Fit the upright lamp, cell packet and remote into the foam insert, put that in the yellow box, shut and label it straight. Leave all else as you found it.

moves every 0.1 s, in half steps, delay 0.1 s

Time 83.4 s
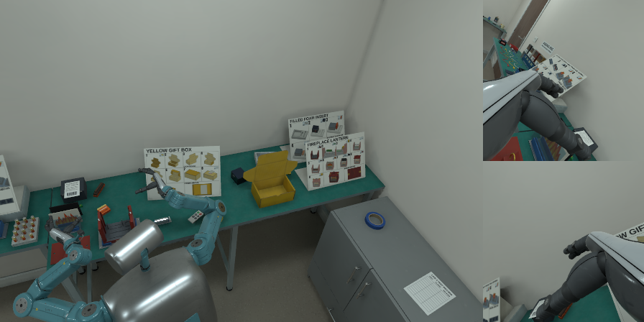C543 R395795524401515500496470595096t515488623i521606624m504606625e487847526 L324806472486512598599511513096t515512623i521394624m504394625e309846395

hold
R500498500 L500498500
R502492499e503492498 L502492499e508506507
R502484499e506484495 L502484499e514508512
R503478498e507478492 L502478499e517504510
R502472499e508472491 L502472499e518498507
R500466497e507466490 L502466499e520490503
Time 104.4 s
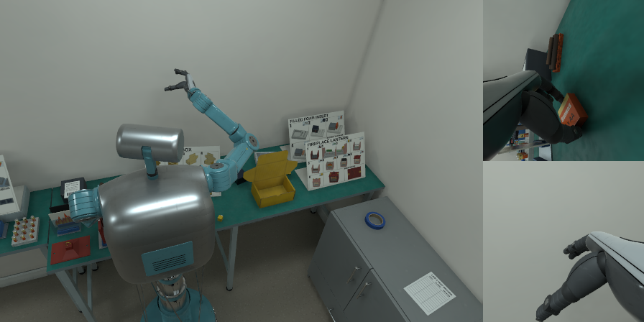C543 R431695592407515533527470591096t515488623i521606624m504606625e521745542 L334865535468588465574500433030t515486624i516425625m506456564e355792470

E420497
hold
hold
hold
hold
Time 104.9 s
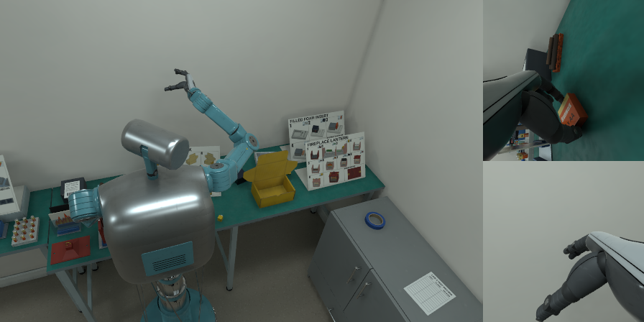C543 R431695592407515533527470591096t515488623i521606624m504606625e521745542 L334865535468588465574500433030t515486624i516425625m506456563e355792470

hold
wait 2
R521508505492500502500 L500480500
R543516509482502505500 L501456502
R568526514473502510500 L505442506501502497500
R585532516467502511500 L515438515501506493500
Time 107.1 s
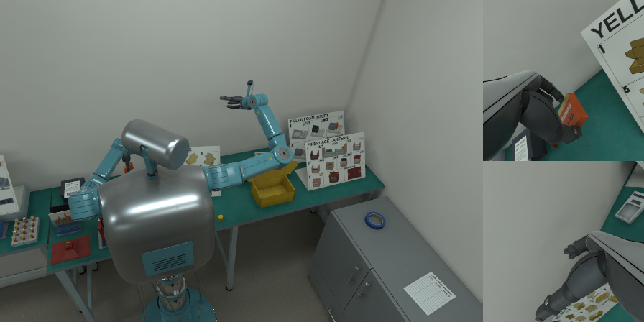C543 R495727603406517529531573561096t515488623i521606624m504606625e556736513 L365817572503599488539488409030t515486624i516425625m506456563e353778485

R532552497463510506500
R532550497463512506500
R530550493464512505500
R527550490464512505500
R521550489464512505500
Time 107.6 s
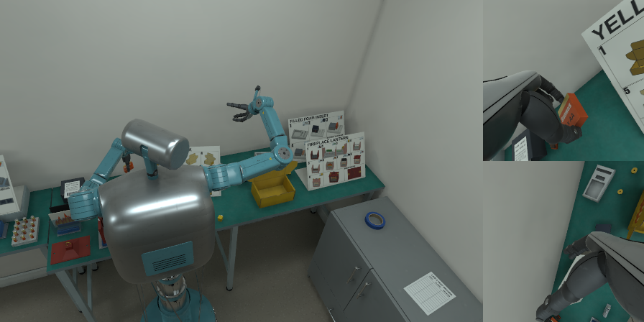C543 R503741602408521532531590530096t515488623i521606624m504606625e556736513 L365817572503599488539488409030t515486624i516425625m506456563e353777485

R515550485463514503500
R509550482462516502500
R504550478464516501500
R501550477464516501500
R501550477464516501500
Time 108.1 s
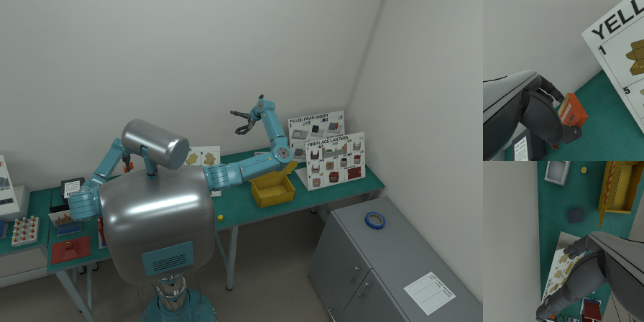C543 R507755598411529536529596495096t515488623i521606624m504606625e556737513 L365817572503599488539488409030t515486624i516425625m506456563e353777485

R501550477466516500500
R501550477465516498500 Lt503473494i502526493m500499499
R501550477463516499500
R497548477464518501500
R493548474466518500500
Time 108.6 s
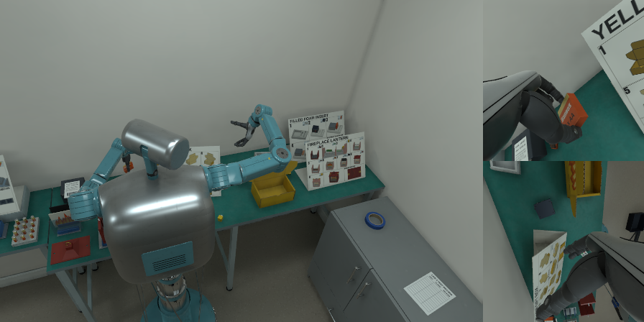C543 R508768592417541537526588460096t515488623i521606624m504606625e555739514 L365817572503599488539488409030t516486624i515425625m506455563e353777485

R487544471465518498500
R479542468466518495500
R472540468466518495500
R468538465466518495500
R465538464468520494500
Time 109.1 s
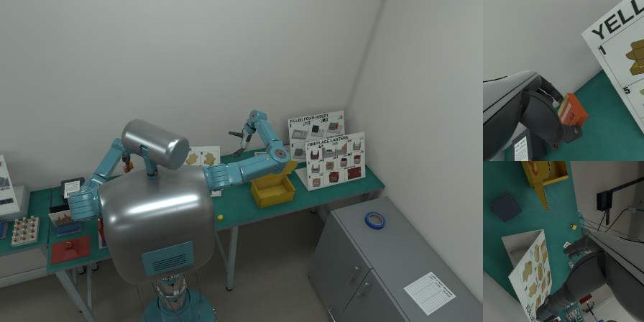C543 R504781584424555536518570431096t515488623i521606624m504606625e554742515 L365817572503599488539488409030t517486624i515425625m506455562e353777485

R465536464467520493500
R463536465465520494500
R463536465466518495500
R463538465468518494500 Lt500473494
R467534468469518493500
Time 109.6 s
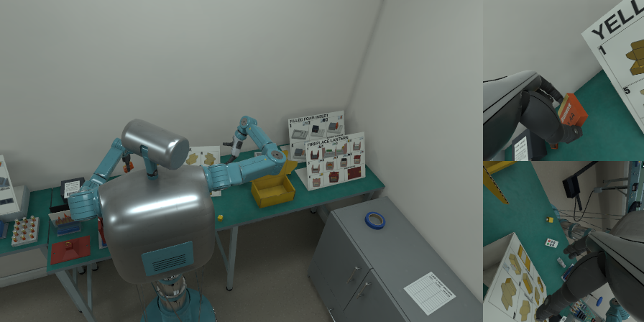C543 R495791574434569530506545411096t515488623i521606624m504606625e551747518 L365817572503599488539488409030t517486624i515425625m506455562e353777485

R473528474475514495500
R481520481483510498500
R490512489490506498500
hold
hold
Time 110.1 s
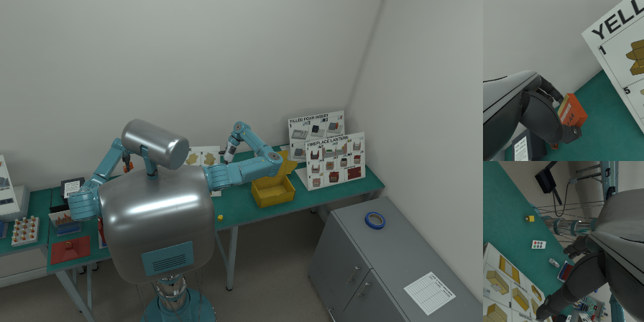C543 R489798568440577523496526404096t515488623i521606624m504606625e549751519 L365817572503599488539488409030t515486624i515425625m506455562e353777485

hold
B499499501
B497494505
B494488511
R504500500 B491482518
B488475524
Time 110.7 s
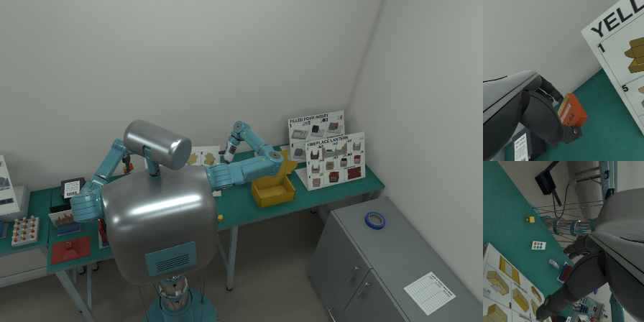C543 R489798569440577522499526403096t515488623i521606624m504606625e550751521 L365817569503599488541488410030t515486624i515425625m506455562e355777484

B485469529
B482464534
B480459538
B478454543
B476450547
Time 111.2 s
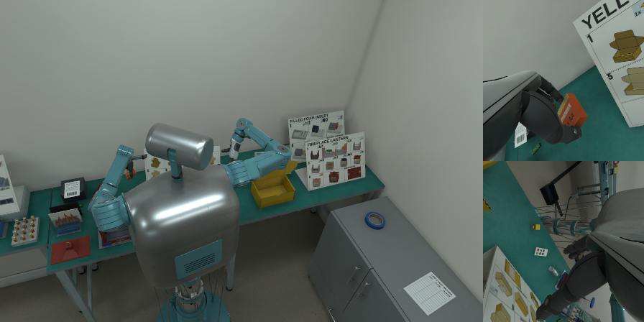C543 R495798572437577514511526404096t515488623i521606624m504606625e560751532 L372817558505599489552488416030t515486624i515425625m506455562e371778472

B475446551
B473443554
B472440556
B471438558
B471437560
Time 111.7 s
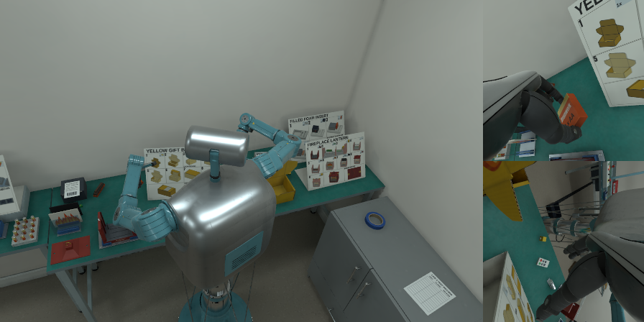C543 R503798580436577501530526408096t515488623i521606624m504606625e574751553 L385817541507599490568488428030t515486624i515425625m506455562e401778457

B471436561
B471435561
B470435560
B471437559
B472439558
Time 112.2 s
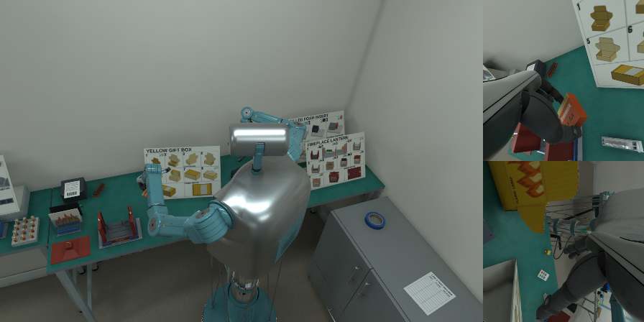C543 R509798591437577486551526418096t515488623i521606624m504606625e585751581 L404817526509599492583488446030t515486624i515425625m506455562e438778448

B473441556
B473444553
B475447549
B477451545
B479456542
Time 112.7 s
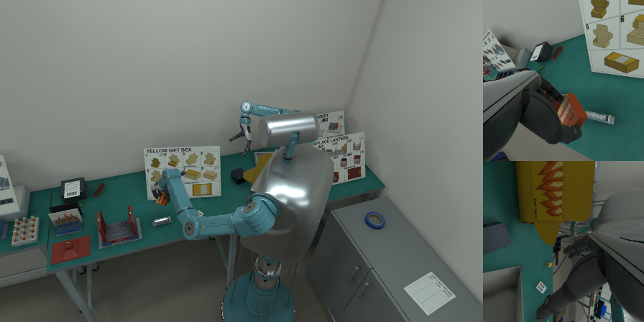C543 R513798602442577473566526430096t515488623i521606624m504606625e589751608 L423817516511599494592488464030t515486624i515425625m506455562e473778447

B481461537
B483466532
B486472527
B489478521
B492484515
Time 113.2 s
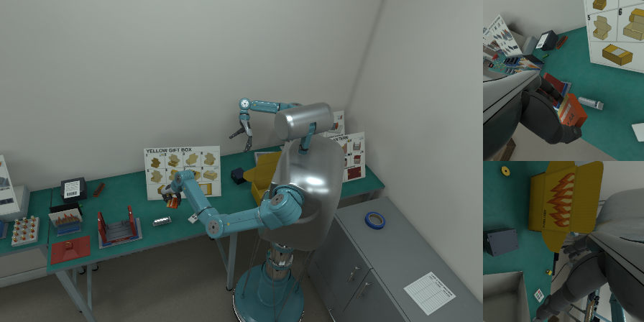C543 R514798609445577466575526439096t515488623i521606624m504606625e588751626 L436817512511599495596488476030t515486624i515425625m506455562e496778450

B495490510
hold
hold
hold
R499522497498504495500
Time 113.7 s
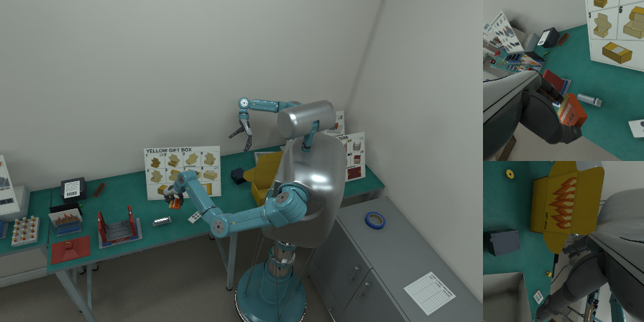C543 R513798610446577465576526441096t515488623i521606624m504606625e588751630 L438817511512599495597488478030t515486624i515425625m506455562e501778452

R503548499495510491500
R504572496494518486500
R505588494494522481500
R511598492495524479500
R515600492494526481500
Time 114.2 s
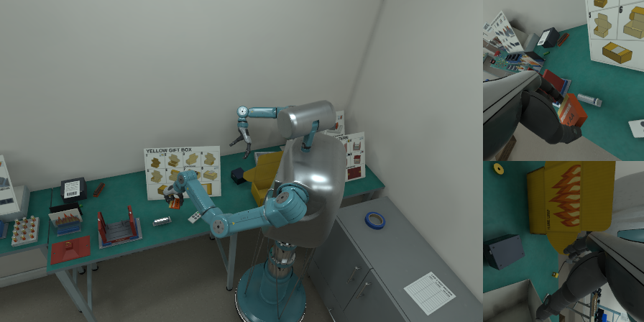C543 R514814609451581468570514430096t515488623i521606624m504606625e586757628 L438817511512599495597488478030t515486624i515425625m506455562e501777452

R519598494494526481500
R518594495494522481500
R513584495495516487500
R506572496499510493500
R503558499
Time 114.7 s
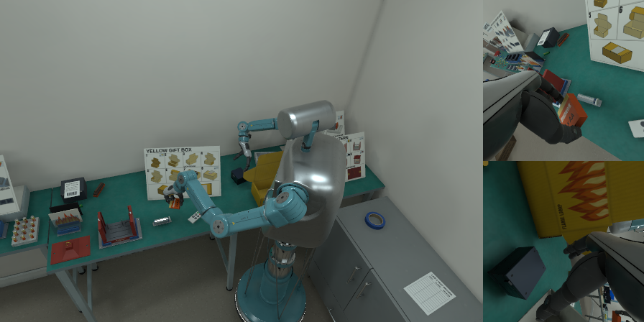C543 R519839607458586472556500417096t515488623i521606624m504606625e584767623 L438817511512599495597488478030t515486624i515425625m506455562e501777452

R503546499501502498500
R502526501
R500508500
hold
hold
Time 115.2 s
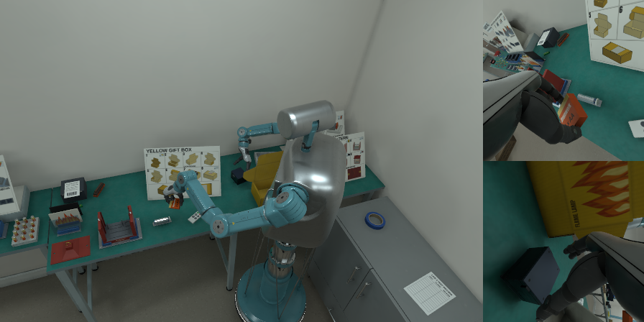C543 R519847607459587473555500416096t515488623i521606624m504606625e581772620 L438817511512599495597488478030t515486624i515425625m506455562e501777452

hold
hold
R501512503
R500526504499502502500
R499532502
R500532500
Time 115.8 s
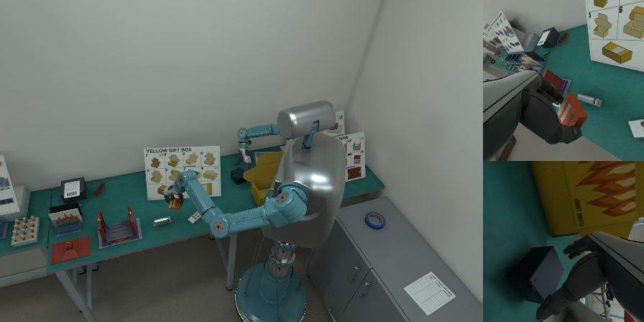C543 R519850608458586473554500416096t515488623i521606624m504606625e580773619 L438817511512599495597488478030t515486624i515425625m506455562e501777452

R500530500
R500526500
R500514500
R500504500
hold
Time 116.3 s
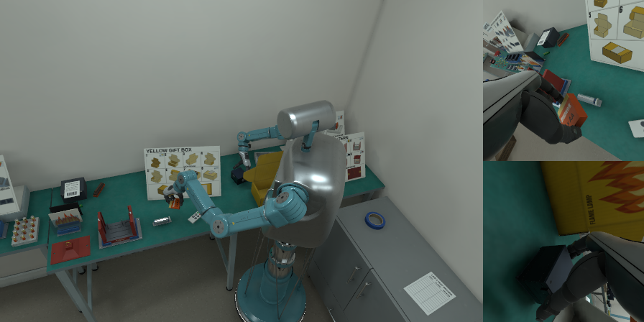C543 R519856608458586473554500416096t515488623i521606624m504606625e577776615 L438817511512599495597488478030t515486624i515425625m506455562e501777452

hold
Lt500473495
hold
R499500502
hold
hold
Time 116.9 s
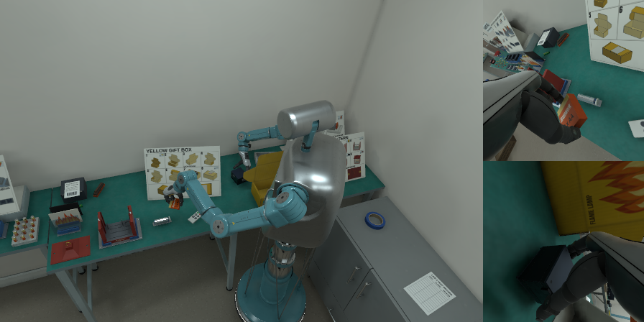C543 R519856608458586473554500416096t515488623i521606624m504606625e577776616 L438817511512599495597488478030t513486624i515425625m506455562e501777452

hold
Rt500504501m500495500
Lt503473494
Rm500495500
Rt500507500m500495500
Rt500506500m500495500
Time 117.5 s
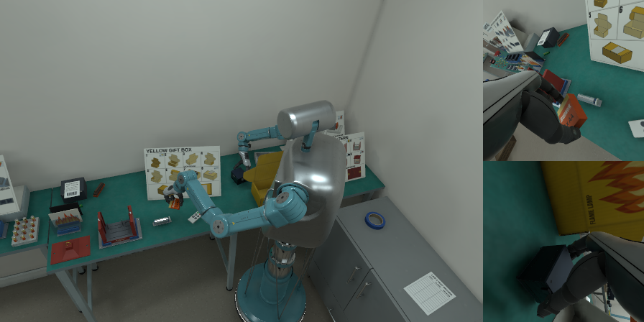C543 R519856608458586473554500416096t515492624i521606624m504601625e577776616 L438817511512599495597488478030t513486624i515425625m506455562e501777452

Rt500505500m500495500
Rt500505500m500495500
Rt500506500m500495500
Rt500506500m499500500
Rt500502500i500499500m500499500
Rt500511501i500493502m500495500 Lt504473494
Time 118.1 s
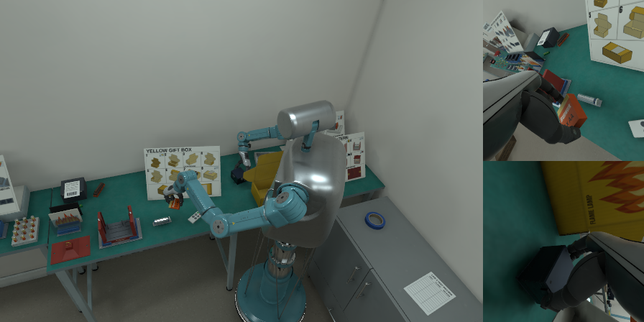C543 R519856608458586473554500416084t515501624i521606624m504595625e577776615 L438817511512599495597488478030t513486624i515425625m506455562e501777452

R500500500t500521500i500486504m501491500
Rt501528499i499483504m500488500
Rt501527498
R500498500t501528497i499483503m500488499
R499478502t501529497
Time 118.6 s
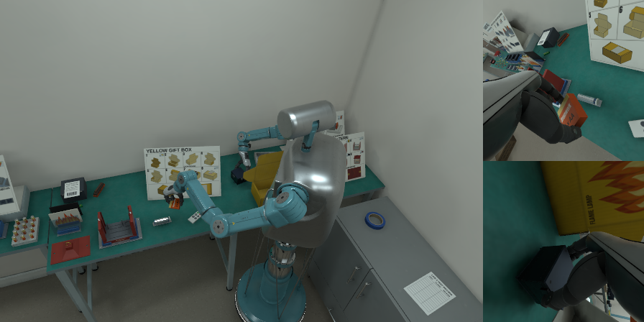C543 R519856608458586473554500416080t515503625i521601626m504594626e577776615 L438817511511599495597488478030t515486624i515425625m506455562e501777452

R500458500i500485503
R504448502498504499500
R507450508498510499500
R513466518498522499500
R519482525499530497500
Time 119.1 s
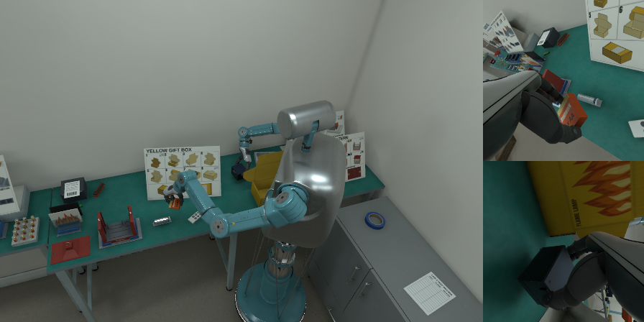C543 R520847609457587474551500414079t516503624i521601626m504593625e583771620 L438817511512599495597488478030t515486624i515425625m506455562e501777452

R524490528499536497500
R523492529498538499500
R523492529498538499500
R522494529499536497500
R522494529499536497500
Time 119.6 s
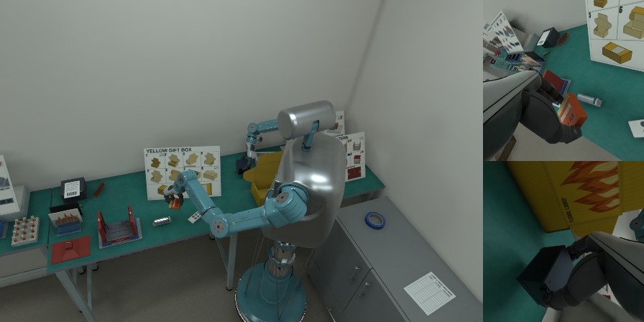C543 R525843616453587488522498402079t515503624i521601626m504593625e595765624 L438817511512599495597488478030t515486624i515425625m506455562e501777452

R522494529499538497500
R523492529499538497500
R522492531499536497500
R522492531498536499500
R523492534498538499500
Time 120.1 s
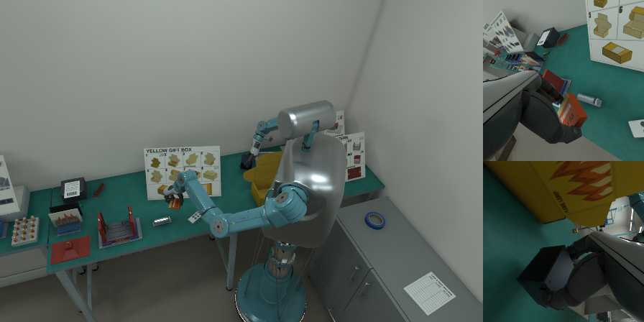C543 R531842625454589504487498401079t515503624i521601626m504593625e605756627 L438817511512599495597488478030t515486624i515425625m506455562e501777452

R525490539499538497500
R525488544499536497500i500486503
R527486549499536497500
R529486554499536497500
R530484557499538497500
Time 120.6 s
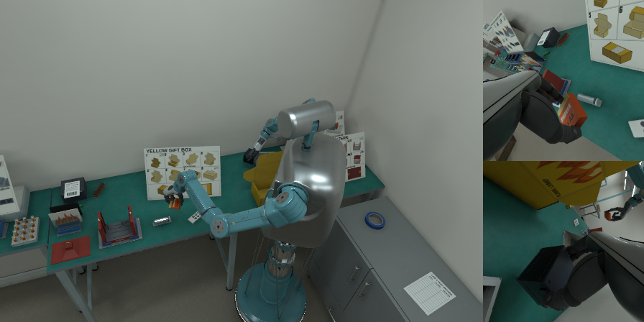C543 R538839636460590518454497411079t515503624i521601626m504593625e610745629 L438817511512599495597488478030t515486624i515425625m506455562e501777452

R530482557499538497500
R527484554499536497500
R525486553501534498500
R521488544500528500500
R515490532500520500500
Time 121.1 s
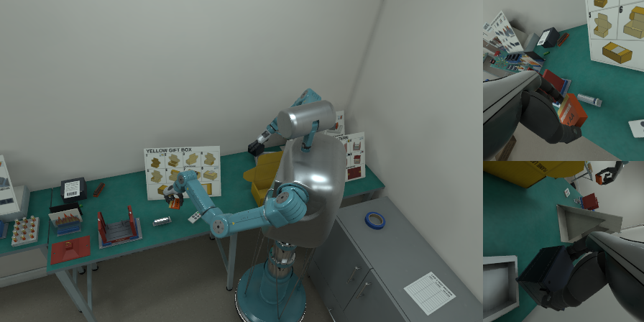C543 R546835651470591529428498431079t515503624i522601626m504593625e606732631 L438817511512599495597488478030t515486624i515425625m506455562e501778452

R507494517500510500500i499487503
hold
R500500500
hold
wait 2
B501503497
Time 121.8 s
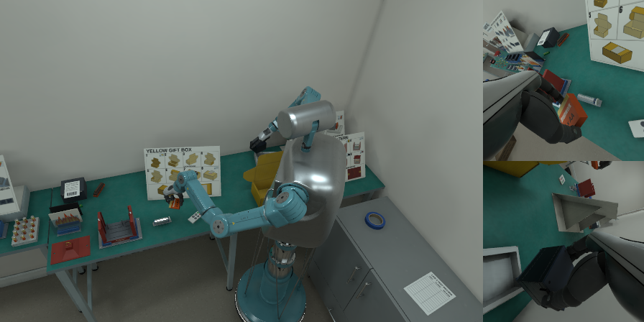C543 R548834656472591532422498437080t515503624i521601626m504593625e605730631 L438817511512599495597488478030t515486624i515425625m506455562e501777452

B504515488
B509531475
B513543465
R495494491501502498500 B515549460
B515548461
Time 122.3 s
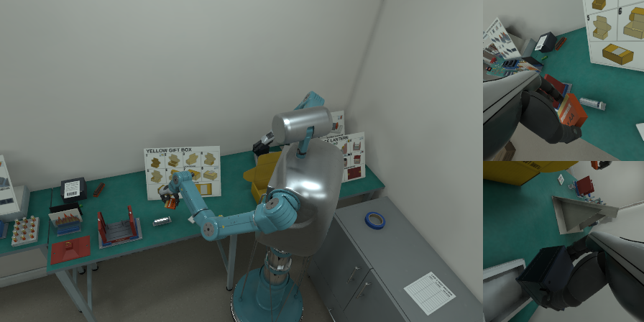C543 R553834645475591534417498444080t515503624i521601626m504593625e608730619 L431817511511599494595488470030t515486624i515425625m506455562e492777447

R500502504500500500500 B512540467
B508526478
B503511491
hold
hold
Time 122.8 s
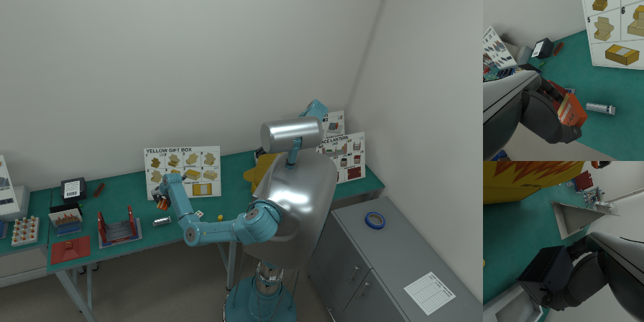C543 R557834634479591536412498452080t515503624i521601626m504593625e609730600 L424817510511599494592488462030t515485624i515425625m506455562e476777441

R502500501
hold
hold
hold
hold
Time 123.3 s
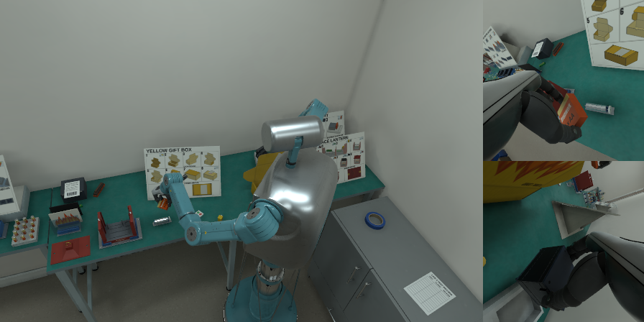C543 R557834634478591536412498452080t515503624i521601626m504593625e610730601 L424817510511599494592488462030t515485624i515425625m506455562e477777441

Ri498488503m501490500
hold
hold
R499498510500508500500
R499498525500518500500
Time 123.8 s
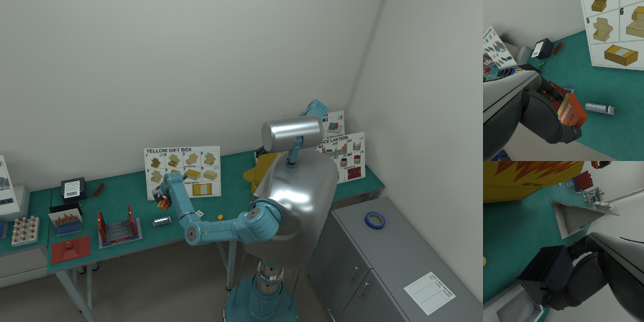C543 R557834634479591536412498452079t515503624i520601626m504594626e610730601 L424817510511599494592488462030t515485624i515425625m506455562e477777441

R499496539501526498500
R500496550501532498500
R505494560501536498500
R511494562501534498500
R510506551501526498500
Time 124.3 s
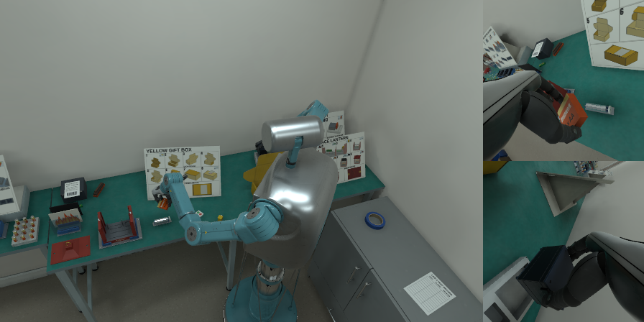C543 R558833647490591540403500478079t515503624i520601626m504594626e610731600 L424817510511599494592488462030t515485624i515425625m506455562e477777441

R509522534500518500500
R509536519500510500500
R503538509
R498526501
hold
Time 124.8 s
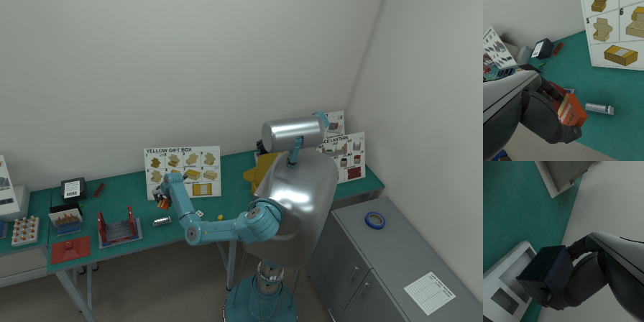C543 R560840654495591541401500489079t515504624i520601626m504594626e614744597 L424817510511599494592488462030t515485624i515425625m506455562e477778441

R500500500
hold
R500500500
R498508499494500500500
R496516499488498498500
R498524499488498498500
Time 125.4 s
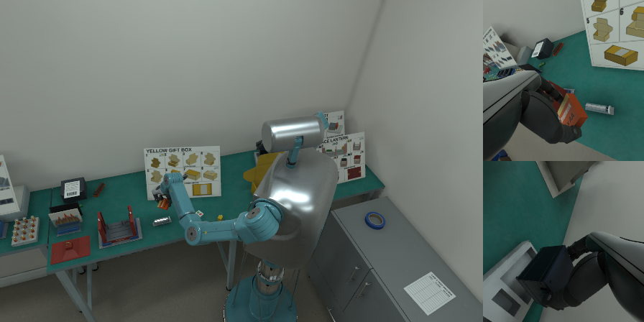C543 R560841653495592539401500488079t515504624i520601626m504594626e614747597 L424817510511599494592488462030t515485624i515425625m506455562e477777441

R498528499492500498500i500488503m500488500
R500522500496500499500 Lt501473494
hold
hold
hold
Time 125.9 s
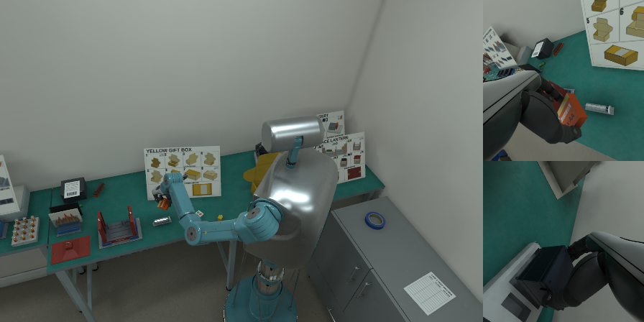C543 R559846653496594533401500487080t515503624i521602626m504594626e611753596 L424817510511599494592488462030t514485624i515425625m506455562e477777441

R498500499
R499504498501500502500
R498508499
R501508502
R499506504
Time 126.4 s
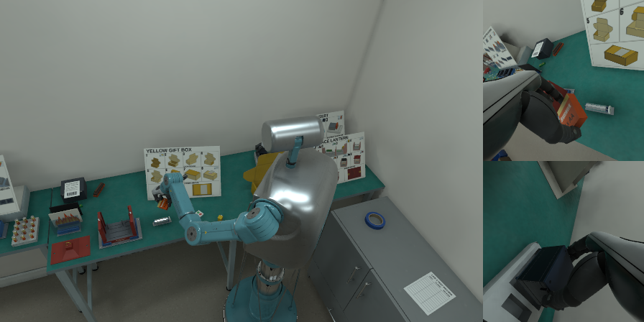C543 R559847653495594534401499487080t515503624i521602626m504593626e611755596 L424817510511599494592488462030t514485624i515425625m506455562e477777441

R498504506502500501500
R499504504506500500500
R501506498510500501500
R502508492512500502500
R501508490512500502500
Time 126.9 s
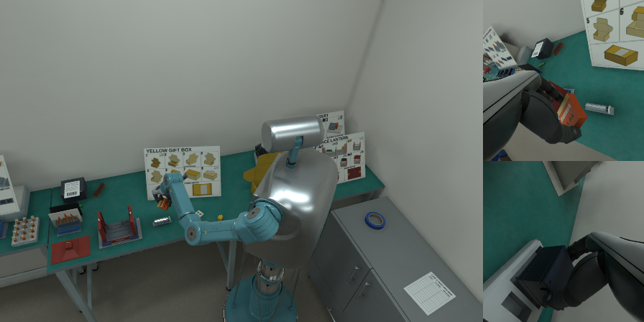C543 R559849654494592539401499487080t515503624i521602626m504593626e611756595 L424817510511599494592488462030t514485624i515425625m506455562e477777441

R500510492510500501500
R502510494508500500500
R501510496506500502500
R501512498504500501500
R501512498
